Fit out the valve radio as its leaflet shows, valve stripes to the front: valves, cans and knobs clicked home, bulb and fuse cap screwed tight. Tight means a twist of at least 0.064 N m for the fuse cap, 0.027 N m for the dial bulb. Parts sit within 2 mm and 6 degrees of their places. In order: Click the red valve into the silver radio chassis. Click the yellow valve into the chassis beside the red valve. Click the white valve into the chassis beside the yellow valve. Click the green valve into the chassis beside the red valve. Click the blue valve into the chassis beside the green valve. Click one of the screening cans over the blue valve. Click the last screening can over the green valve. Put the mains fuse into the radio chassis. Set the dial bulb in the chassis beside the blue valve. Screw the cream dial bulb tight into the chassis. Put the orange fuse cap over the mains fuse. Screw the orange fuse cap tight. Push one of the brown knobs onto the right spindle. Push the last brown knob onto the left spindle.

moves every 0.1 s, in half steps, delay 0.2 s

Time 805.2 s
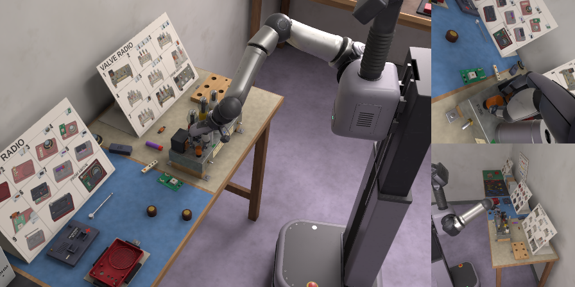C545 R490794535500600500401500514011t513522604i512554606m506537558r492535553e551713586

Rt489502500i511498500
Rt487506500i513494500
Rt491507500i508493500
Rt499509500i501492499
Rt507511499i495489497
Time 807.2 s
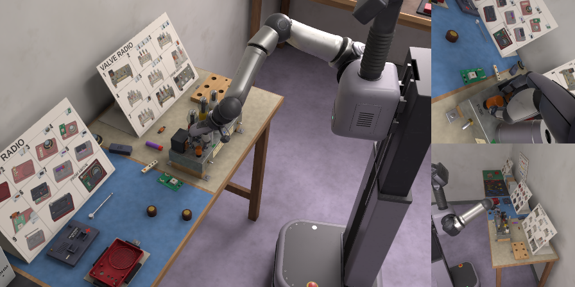C545 R490794535500600500401500514011t513522604i513555605m506537558r492535553e551713586

Rt486504500i512496500
Rt488507500i511494500
Rt496508500i505492500
Rt505511499i498490498
Rt510513499i493487497
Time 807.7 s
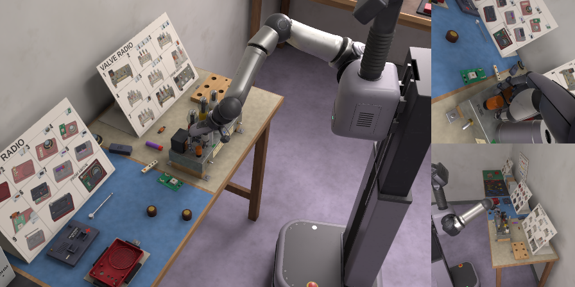C545 R490794535500600500401500514008t499524605i525552606m506537558r492535553e551713586

Rt511508499
Ri495492497
Rt510507498
Rt510508498i495491496
Rt510509497i495491496
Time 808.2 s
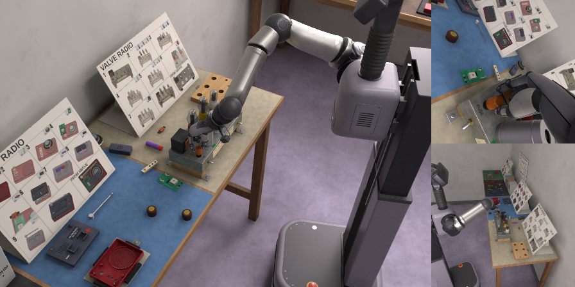C545 R490794535500600500401500514003t504528605i522548606m506537558r492535553e551713586

Rt510511497i495490496
Rt510512496i496489495
Ri497489496
Rt508513496i498488496
Rt504500500i497501500
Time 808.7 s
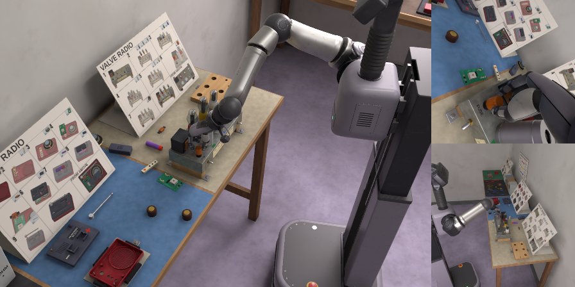C545 R490794535500600500401500514007t509525605i515551606m506537558r492535553e551713586

Rt504497500i498503500
Rt504496500i499505500
Rt501497499i501504499
Rt494499499i506501499
Rt488503500i511497500
